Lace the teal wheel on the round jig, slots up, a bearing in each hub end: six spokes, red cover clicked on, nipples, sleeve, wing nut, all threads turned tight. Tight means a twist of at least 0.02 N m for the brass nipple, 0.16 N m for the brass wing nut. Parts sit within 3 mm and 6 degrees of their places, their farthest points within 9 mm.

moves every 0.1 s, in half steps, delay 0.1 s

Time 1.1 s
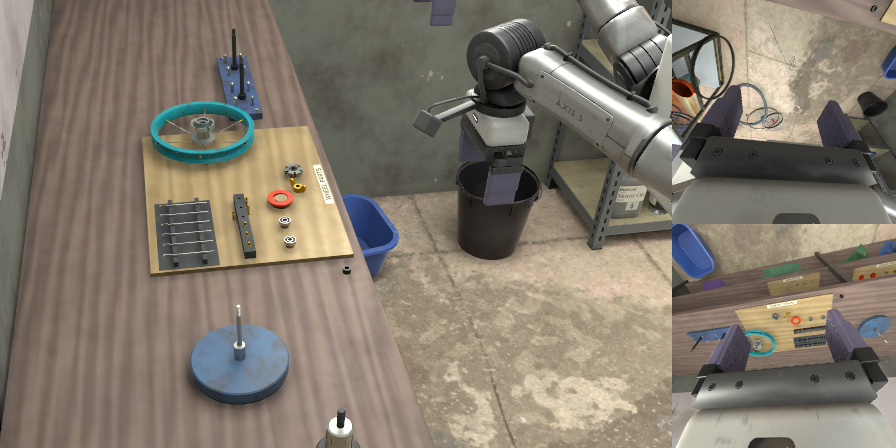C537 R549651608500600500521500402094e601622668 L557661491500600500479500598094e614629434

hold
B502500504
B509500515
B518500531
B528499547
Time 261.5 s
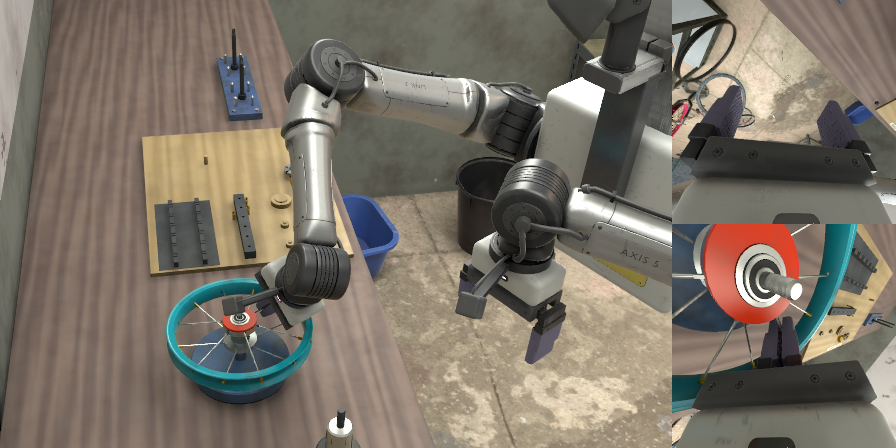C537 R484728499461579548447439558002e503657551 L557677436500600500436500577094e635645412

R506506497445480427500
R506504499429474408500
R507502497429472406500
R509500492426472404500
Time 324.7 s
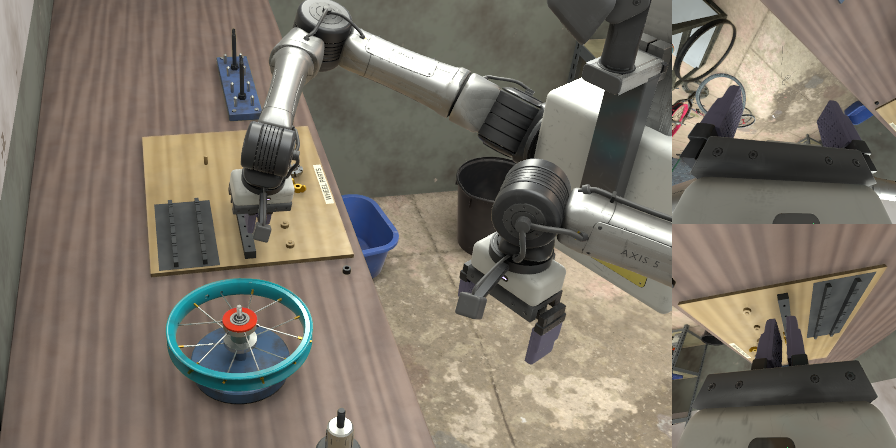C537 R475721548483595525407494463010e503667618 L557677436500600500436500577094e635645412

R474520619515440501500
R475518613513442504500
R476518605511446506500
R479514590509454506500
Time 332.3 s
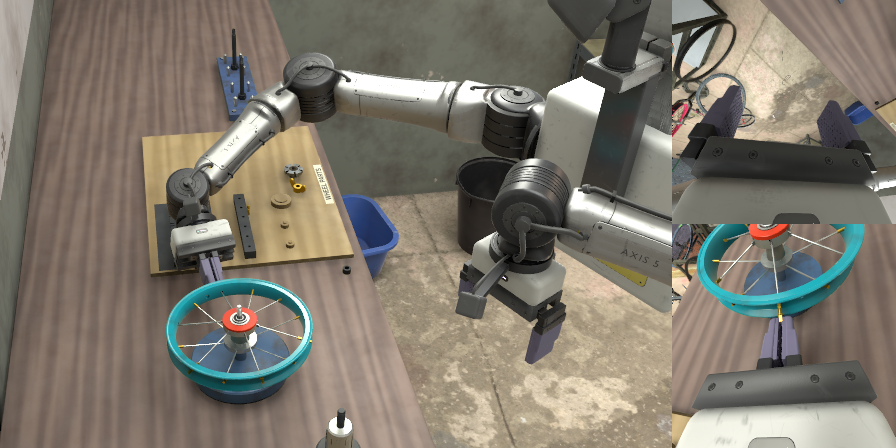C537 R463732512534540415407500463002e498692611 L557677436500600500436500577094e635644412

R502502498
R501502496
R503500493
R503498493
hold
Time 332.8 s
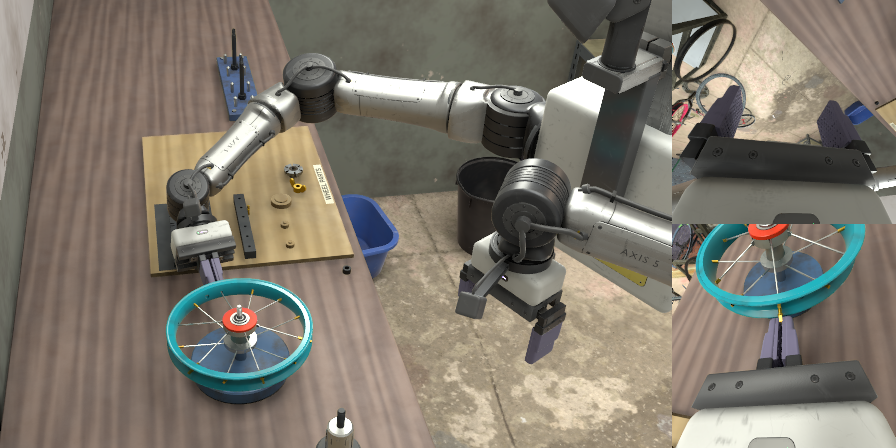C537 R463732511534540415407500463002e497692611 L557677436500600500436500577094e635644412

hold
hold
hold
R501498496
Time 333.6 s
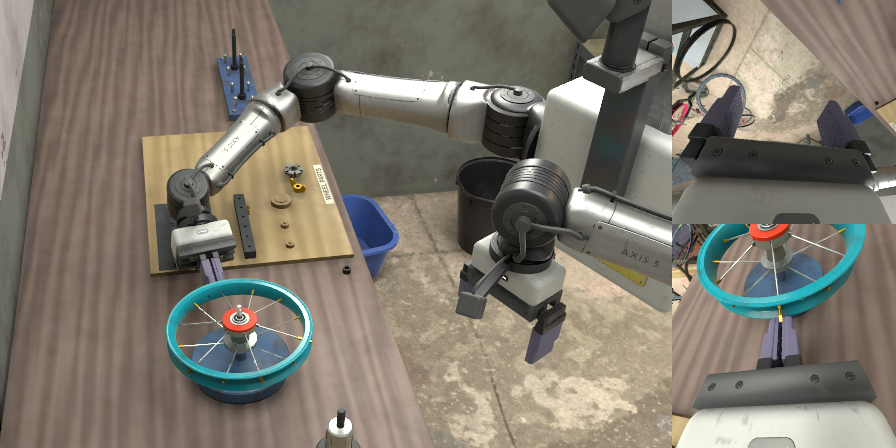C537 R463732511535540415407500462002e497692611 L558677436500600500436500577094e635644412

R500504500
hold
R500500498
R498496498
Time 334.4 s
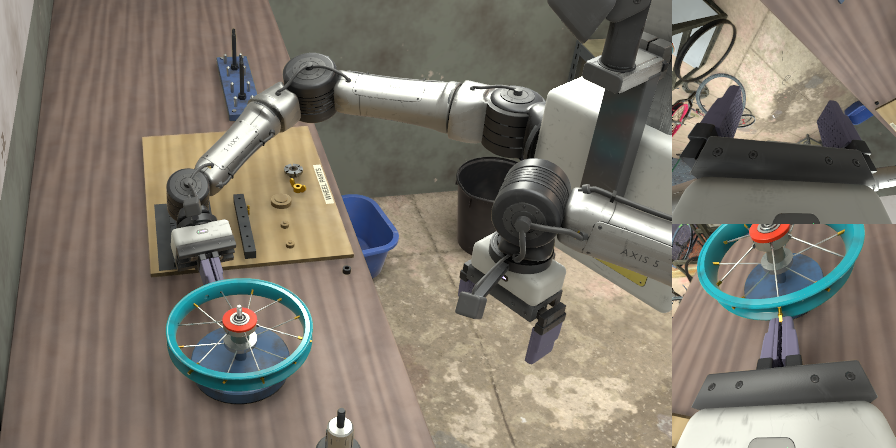C537 R463732511535540415407500462002e498692611 L557677436500600500436500577094e635644412

hold
R500500498
R499498496
R499498496
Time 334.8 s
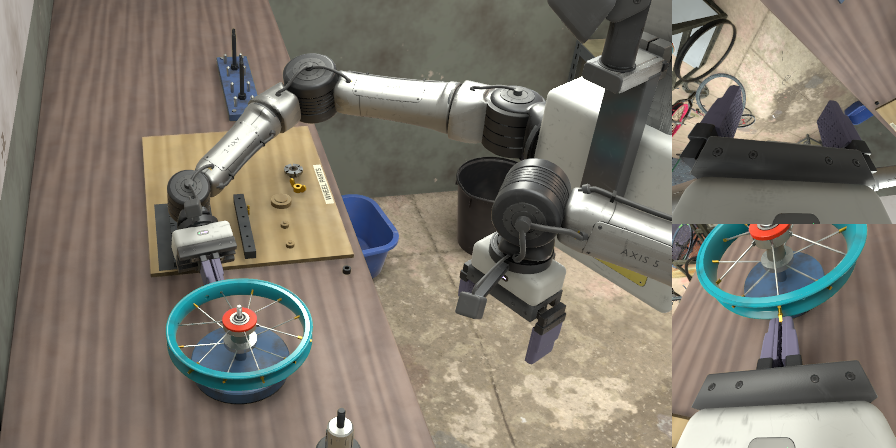C537 R463732511534540415407500462002e497692611 L557677436500600500436500577094e635644412

hold
hold
hold
R499498496494504513500
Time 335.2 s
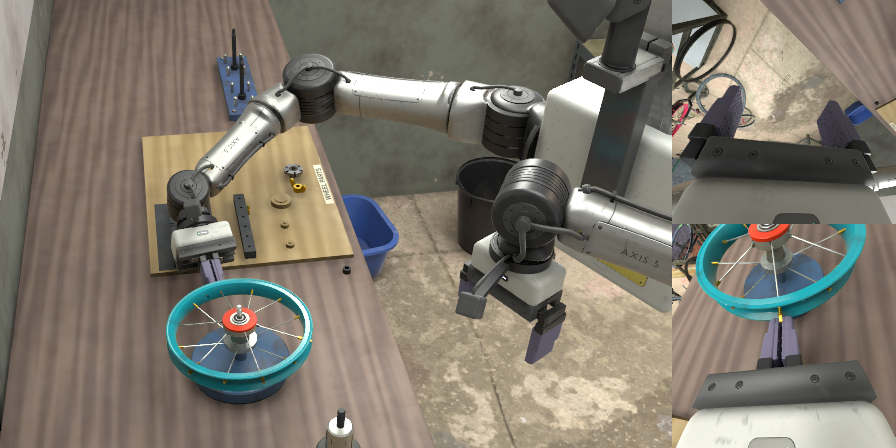C537 R463732511534540415407500463002e497692611 L557677436500600500436500577094e635644412

R498496492487506527500
R500498492484508534500
R500500492488508531500
R500498492492506520500
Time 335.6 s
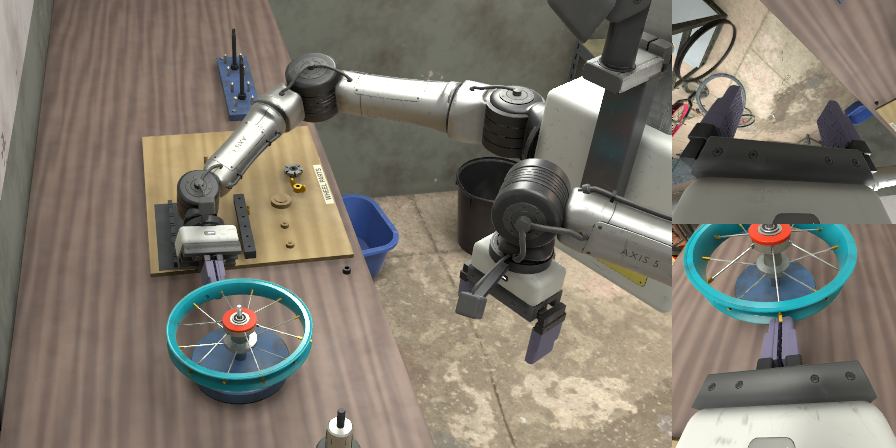C537 R463732509522538410408478468002e499693615 L557677436500600500436500577094e635644412

R502498491499500504500
R505500493508494480500
R509500494518490458500
R509500496523486442500e483486452
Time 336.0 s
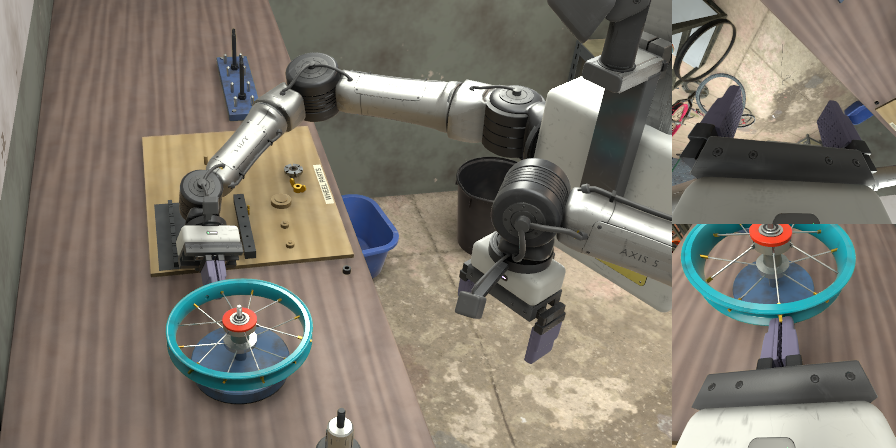C537 R463731509528539412407489465002e498693612 L557677436500600500436500577094e635644412

R512500498525486440500e481486447
R509500496521488451500
R507498497515492464500
R504500497
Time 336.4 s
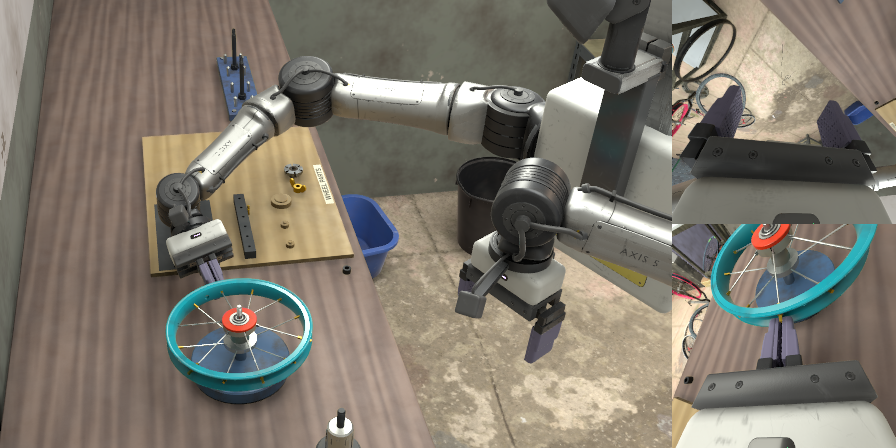C537 R465731510549538422413527459002e495691604 L557677436500600500436500577094e635645412

R502502502502498491500
R501502504
R499502504
R497502505
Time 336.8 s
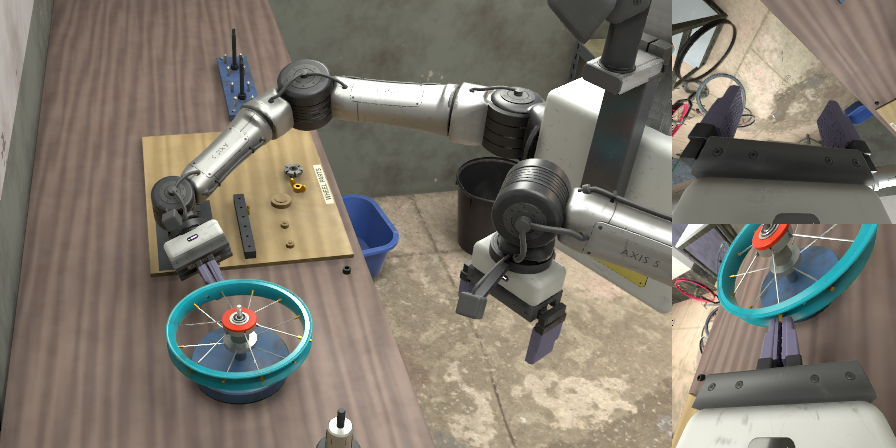C537 R465732510550537422414529458002e495691603 L558677435500600500436500577094e635645412

hold
hold
R500500502
R500498500502500500510
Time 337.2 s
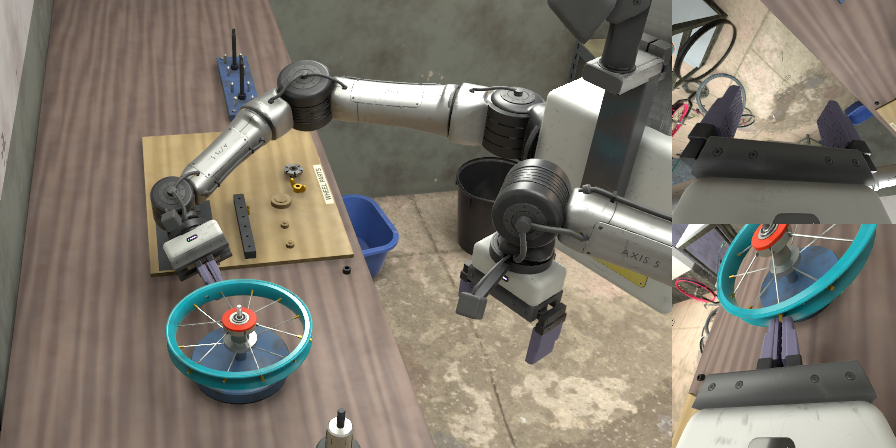C537 R465732510550537422414529458002e495691603 L557677435500600500436500577094e635645412

R500498500500500500509
hold
hold
hold
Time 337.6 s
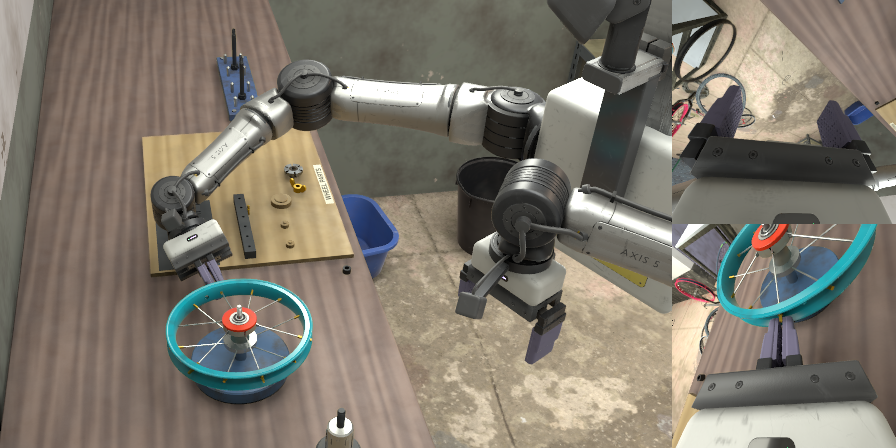C537 R465731510550537422414529458011e495691603 L557677436500600500436500577094e635645412

hold
hold
hold
R499500504
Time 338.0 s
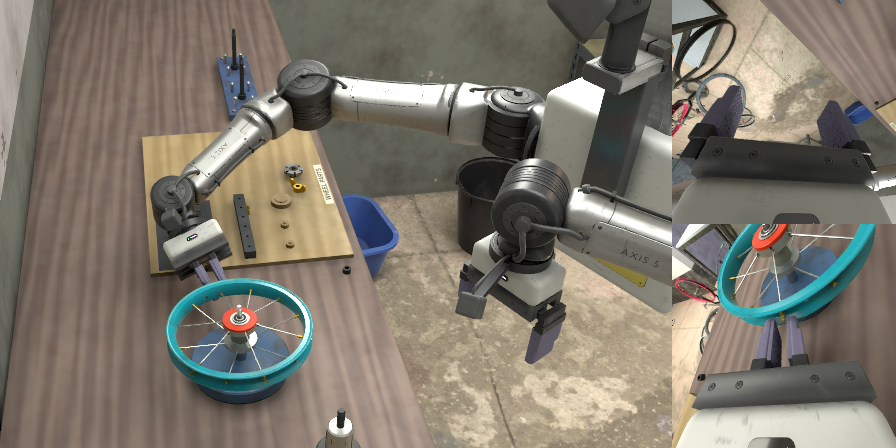C537 R465731510550537422414529458011e495691603 L557677436500600500436500577094e635645412

R498494509502500500500
R494468513506498501500
R494440513513498502500
R497424505523498504500
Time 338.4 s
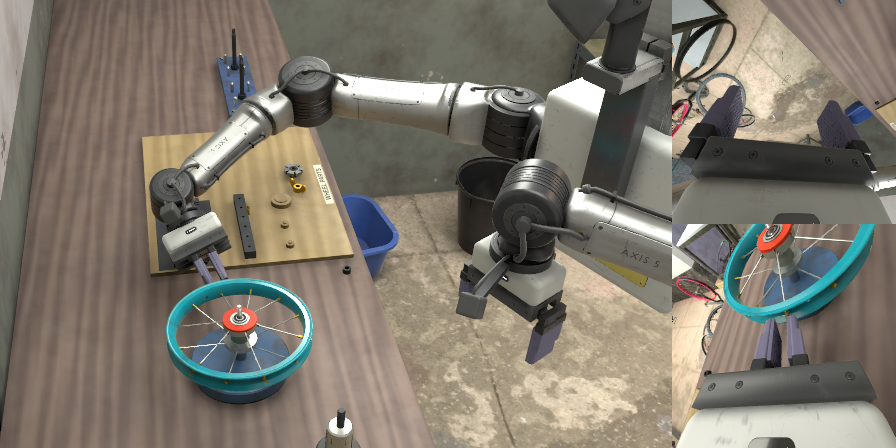C537 R464723512551542425414531459011e496688605 L557677436500600500436500577094e635645412

R503426495534496506500e499434484
R507448482545492510500e496430458
R510478476554488516500e494436436
R510504469559486523500e494440418
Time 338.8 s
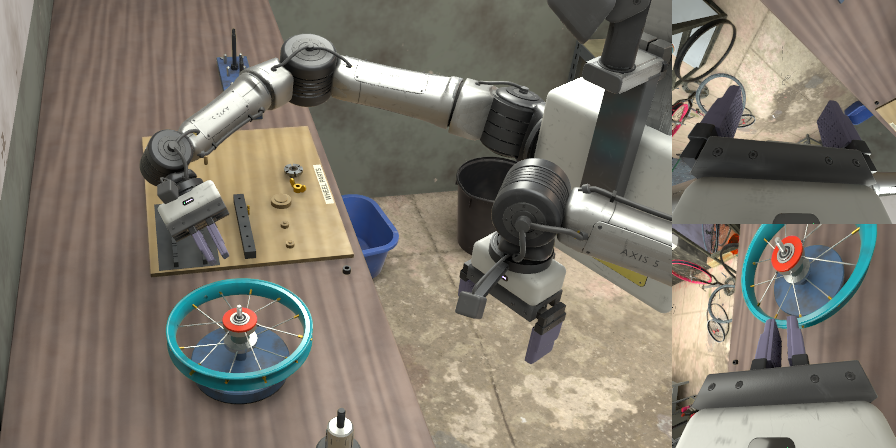C537 R465715510550564443414536465011e495675597 L557677436500600500436500577094e635645412

R512516469561484529500e499442411
R510522469560482535500e506440403
R508522470559478540500e508458403
R506520468555474544500e512468404
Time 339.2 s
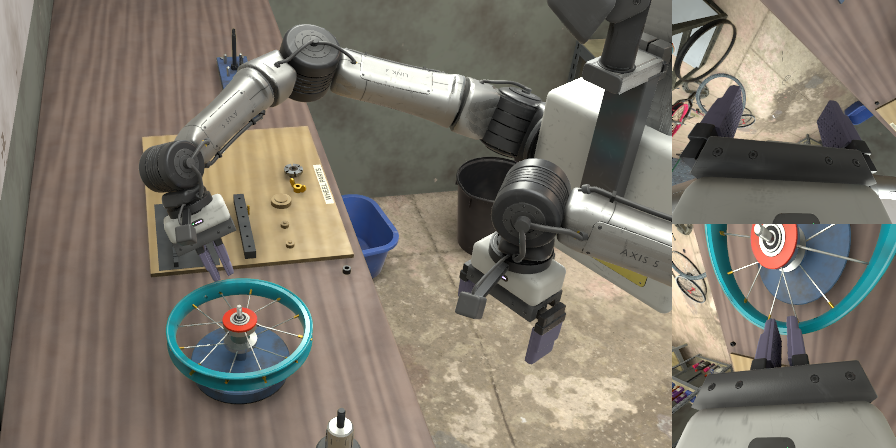C537 R467718503536592482410529467011e496664578 L557677436500600500436500577094e635645412

R506520470552472547500e513478412
R504520481538478537500e509492439
R502524491523484524500e503504465
R501530504511492512500
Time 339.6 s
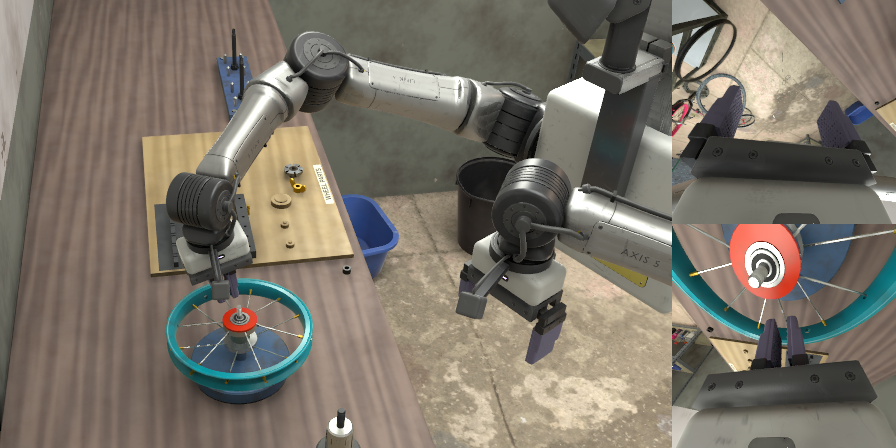C537 R468724499510598514410515458011e497662565 L557677436500600500436500577094e635645412

R502530508
R500524508
R499514506500500500489
hold
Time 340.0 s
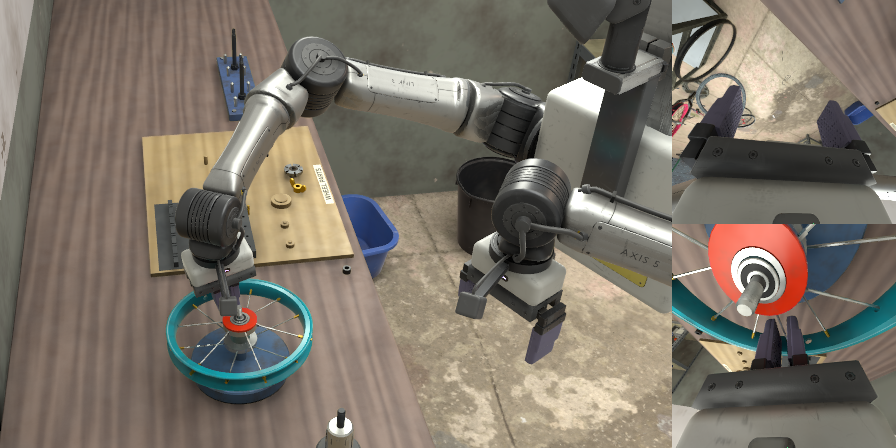C537 R468728500509598515410514458011e497663566 L557677436500600500436500577094e635645412

hold
hold
hold
hold
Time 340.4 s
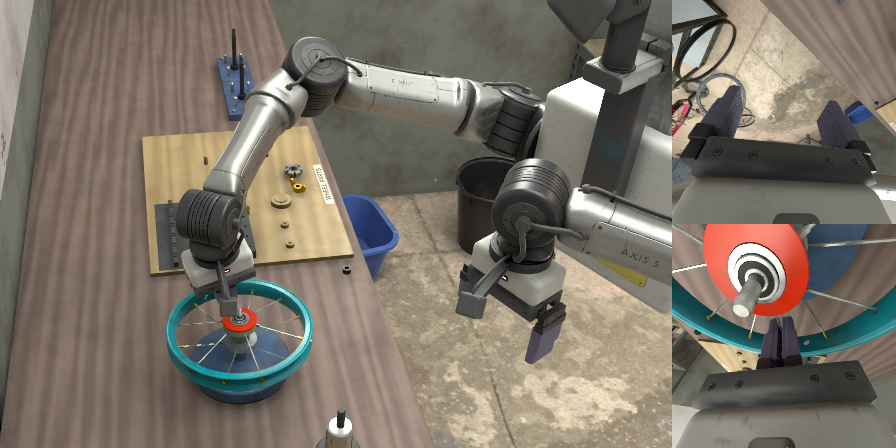C537 R468728501509598515410514458002e497663566 L557677436500600500436500577094e635645412

hold
hold
hold
R504500501501508496500
R513500504504518491500
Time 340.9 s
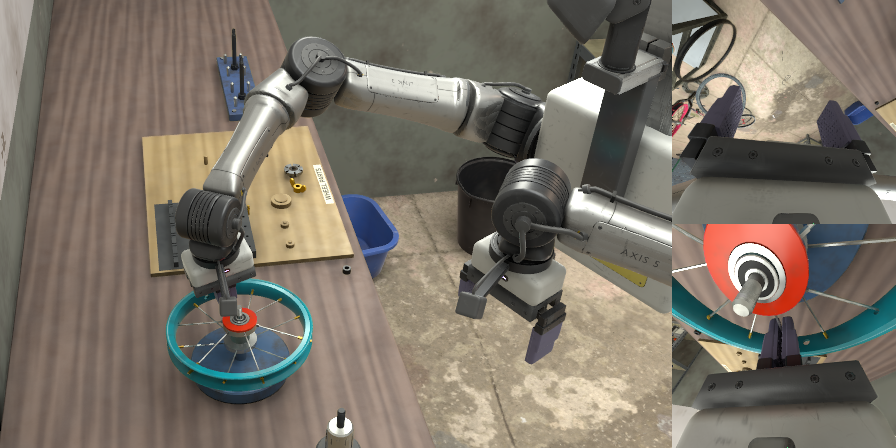C537 R468728501511598515409516462002e497663566 L557677436500600500436500577094e635645412

R524500506505530483500
R532500506506542476500
R538500505503552471500
R545500499500558467500
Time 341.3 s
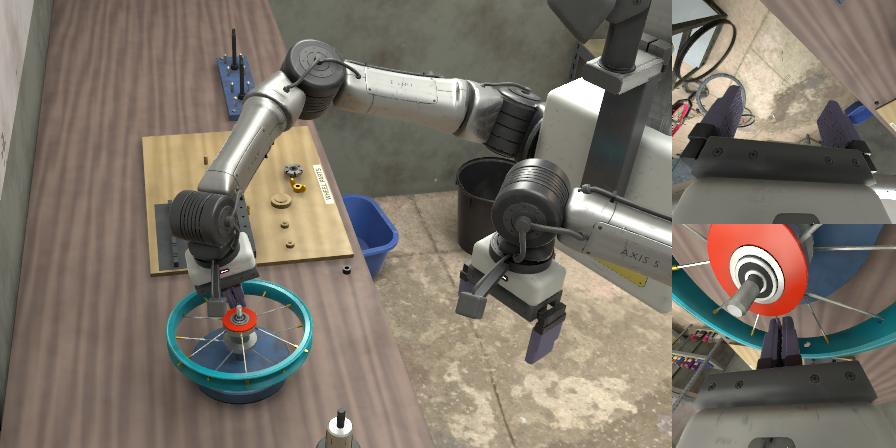C537 R475728502532594511406533492002e496665567 L557677436500600500436500577094e635645412

R546500495497562466500
R545500489494562467500e493512538
R540500484490556469500
R533498483489548474500
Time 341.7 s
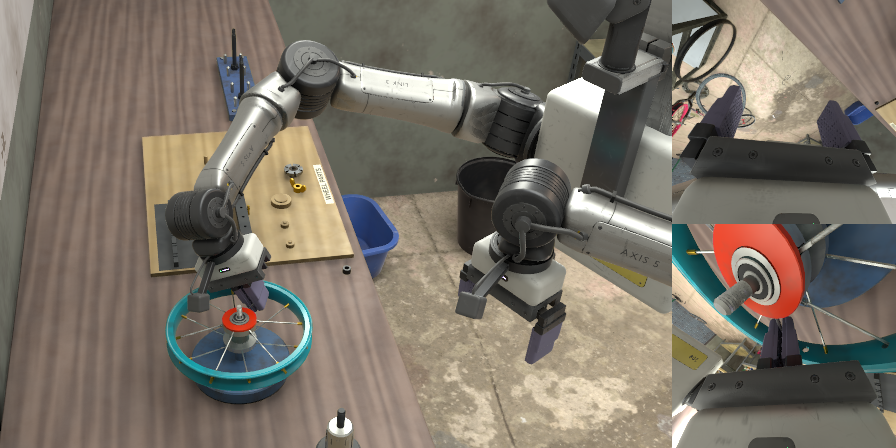C537 R484727499553584488420554527002e495668575 L557677436500600500436500577094e635645412

R522500486490536482500
R514500489492524489510
R507500493495512495507
R502500498
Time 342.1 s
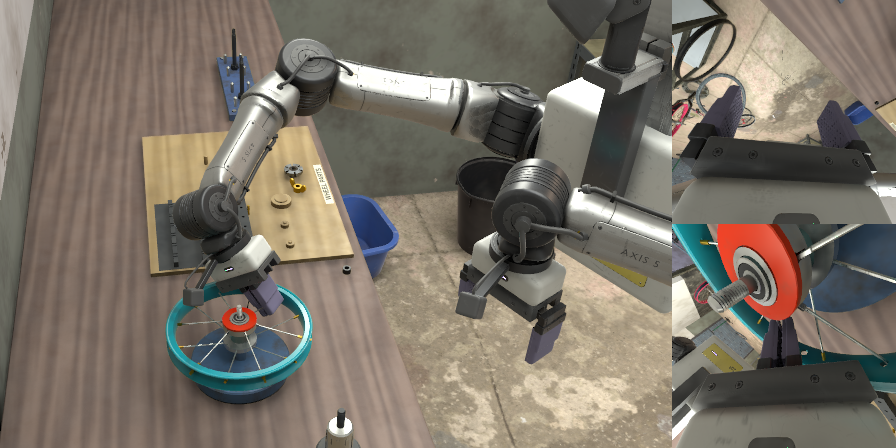C537 R487727497556579476429561536006e494671580 L557677436500600500436500577094e635645412

hold
R500500500500500500500
hold
hold
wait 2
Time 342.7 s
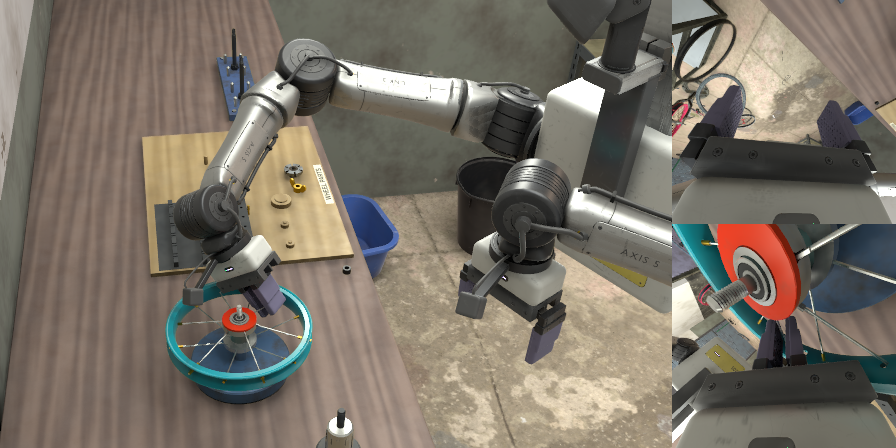C537 R487727497556579476429561536009e494671580 L557677436500600500436500577094e635645412

R498502502522508530500
R496504503546518560500e515438475
R494500501561522582500e519434453
R493502503568526589500e519452431
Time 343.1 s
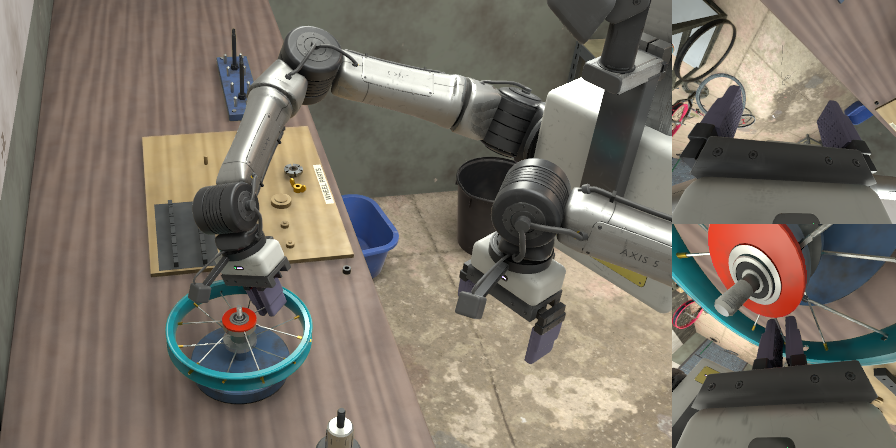C537 R486728498524597496419522555009e496662575 L557677436500600500436500577094e635645412

R493496503567526591500e521466410
R493496503563524585500e526478395
R494496503552520569500e530482401
R496496503539514552492
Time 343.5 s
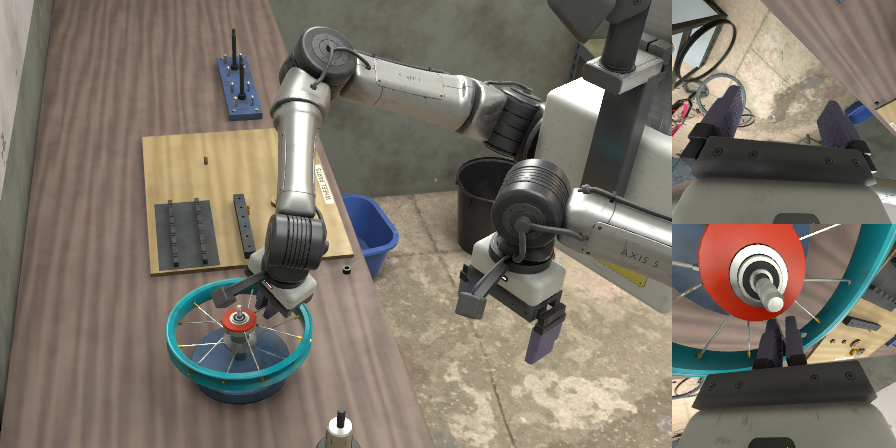C537 R485728499471587539438452562009e501656556 L558677436500600500436500577094e635645412

R498496502522508530500
hold
hold
hold
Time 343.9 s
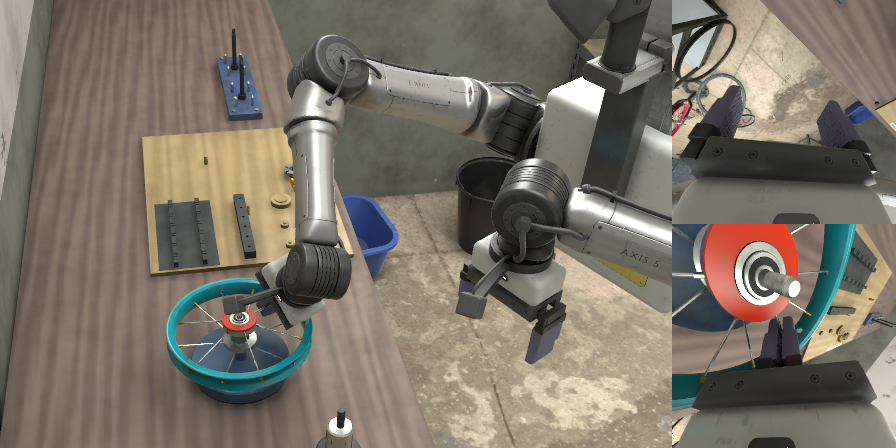C537 R484727499461579548447438558002e504655550 L557677436500600500436500577094e635644412

hold
R500502498497498493500
R502504498472490463500
R504506497447480429500
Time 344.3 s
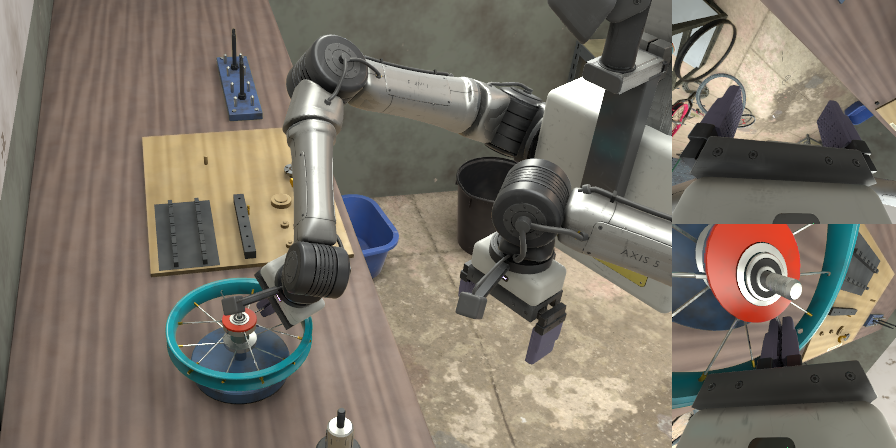C537 R485728498474589536435456562002e502656555 L558677435500600500436500577094e635644412

R506504499431474409500
R507502497429472406500
R509500494427472406500
R507498495429474410510
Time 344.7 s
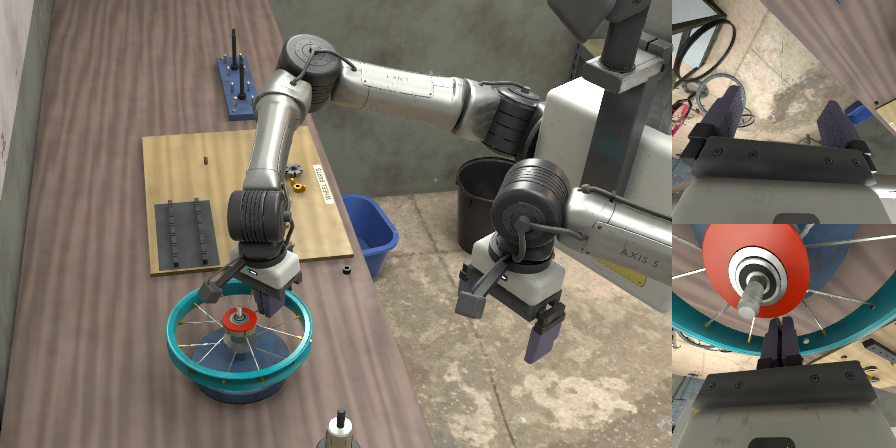C537 R486728498527596494419526553002e494671578 L557677436500600500436500577094e635645412

R504496497449484435507
R500498498475492468500
R500500500505502507500e501484496
R498502500530510537500
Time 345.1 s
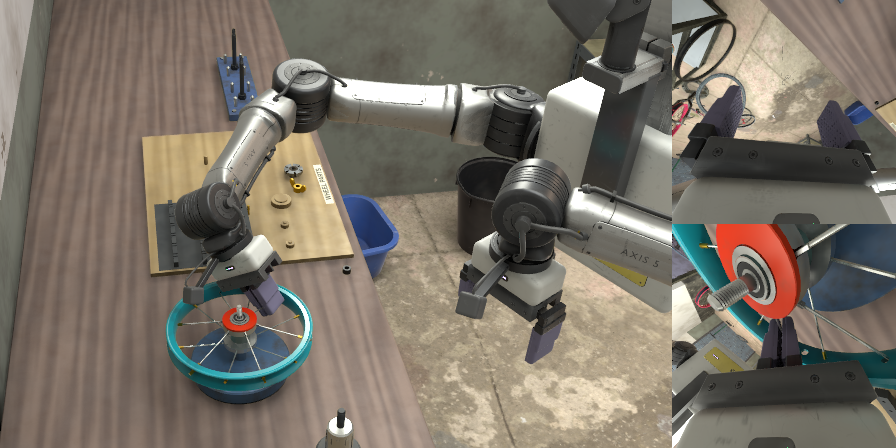C537 R486728497551583479427555540010e493680583 L557677436500600500436500577094e635645412

R496502503549518566500
R494504503563524583500
R493500503569526595500
R493496503569526593500e541416378
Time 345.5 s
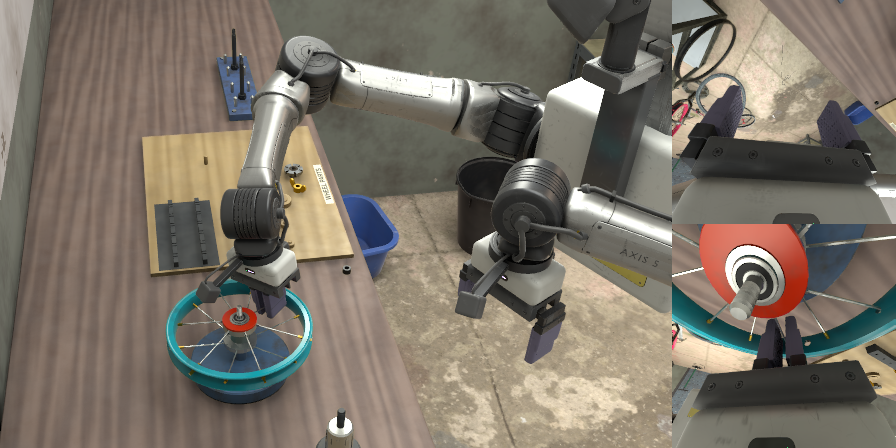C537 R485728498500599513422491562008e496663571 L557677436500600500436500577094e635645412

R493494503558522578500
R494494503544518559492
R497498505527510535500
R500500502514504518500
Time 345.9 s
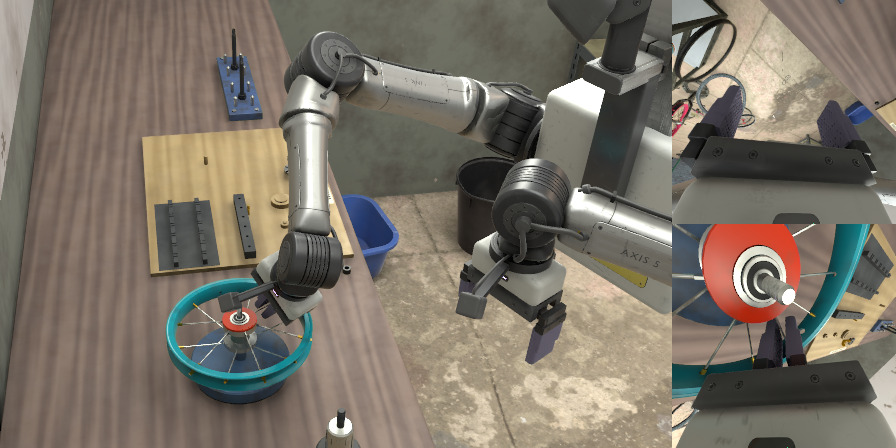C537 R484727499462580547446440559008e503655552 L557677436500600500436500577094e635645412

R500500502505502507500
hold
hold
hold
hold
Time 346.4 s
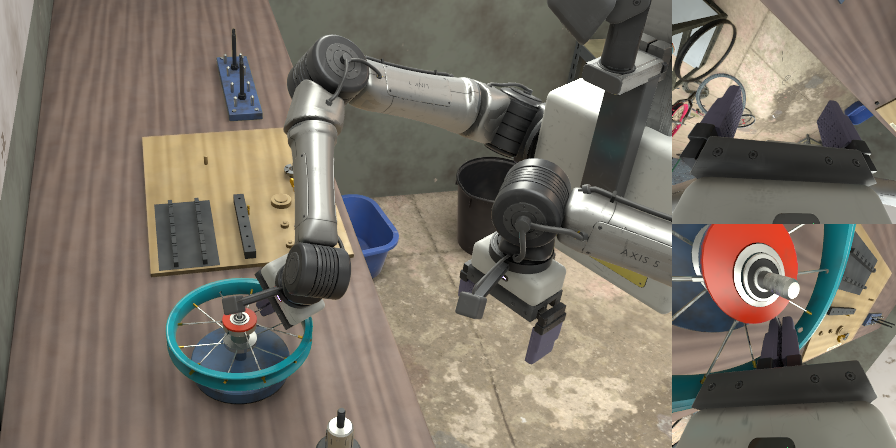C537 R484727499461579548447438558002e504655550 L557677436500600500436500577094e635645412

R502504498472490463500
R505506495445478425500
R504504497431474407500
R506500497429472406500
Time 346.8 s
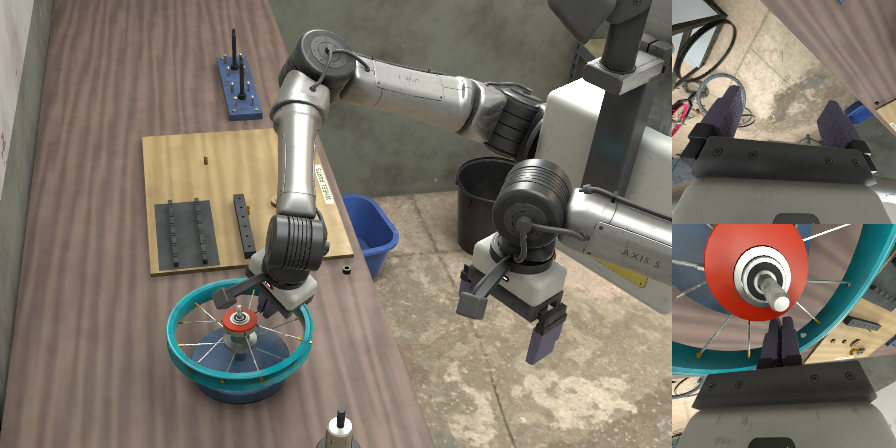C537 R485728498494598518424484562002e497661568 L557677436500600500436500577094e635645412

R509500494426472404500e472590599
R509498494429474410510
R504496497449484435507
R500498500474492468500
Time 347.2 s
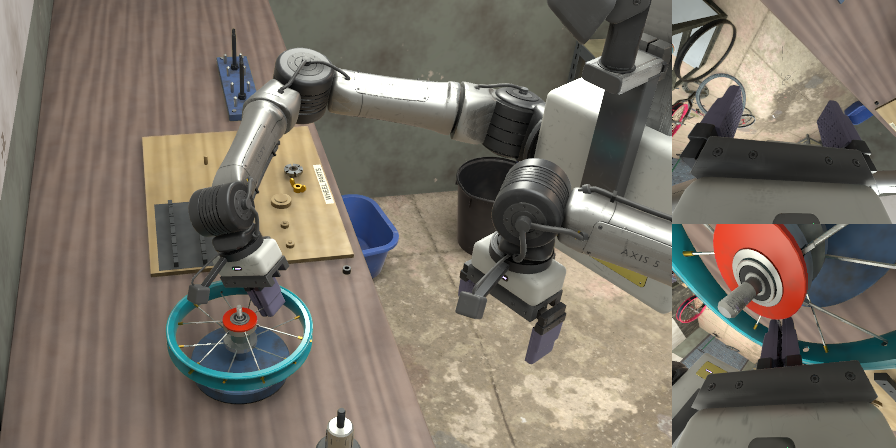C537 R486727497553582478428558538007e493679582 L557677436500600500436500577094e635645412

R500500500503502504500
R498502500525510532500
R496502501547518562500
R494502503563524583500
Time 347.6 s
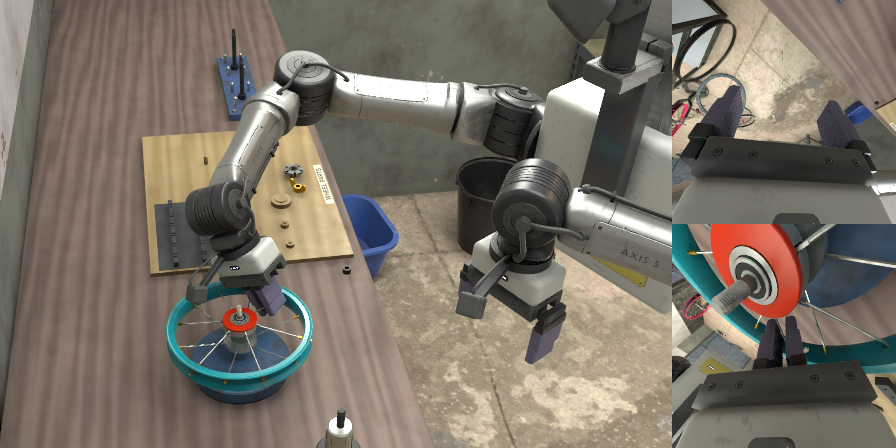C537 R486728498533594489421534551008e494673580 L557677436500600500436500577094e635645412

R493500503571526592500e530400402
R493498503571526592500
R493496505563524583500
R495494505550518570492
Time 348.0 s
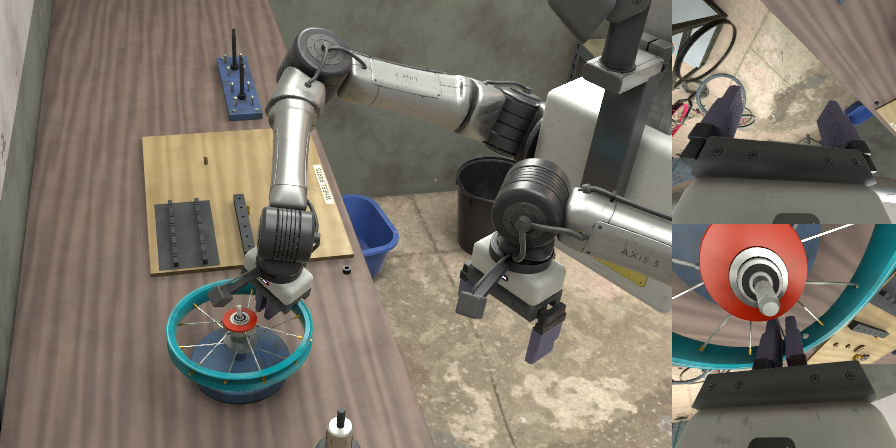C537 R484728499470587539438451562008e501656559 L557677435500600500436500577094e635644412

R496496503530510541500
R500498500513504516500
hold
hold
